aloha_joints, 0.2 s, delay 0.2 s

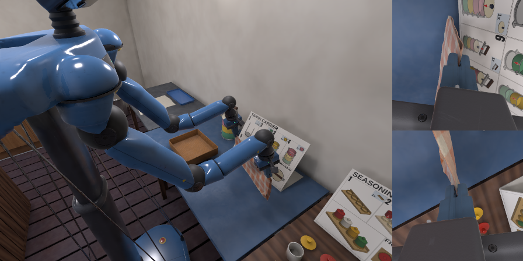R joints -9 30 77 -2 -94 -82, 653 -132 1041, 23 0 -97, 97 0 23, 3. L joints -1 29 79 -1 -94 91, 652 206 1039, 23 1 -97, 97 0 23, 2. Torso joints 833. Base. Camera 197 -673 1749, 20 80 -57, 96 -28 -6
[-0.022, 0.500, 1.377, -0.011, -1.644, 1.588, 0.03, -0.159, 0.519, 1.352, -0.035, -1.636, -1.423, 0.03, 0.833, 0.000, 0.000, 0.000]

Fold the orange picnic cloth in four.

[-0.020, 0.523, 1.328, -0.006, -1.591, 1.575, 0.00, -0.159, 0.528, 1.328, -0.042, -1.594, -1.411, 0.05, 0.833, 0.000, 0.000, 0.000]
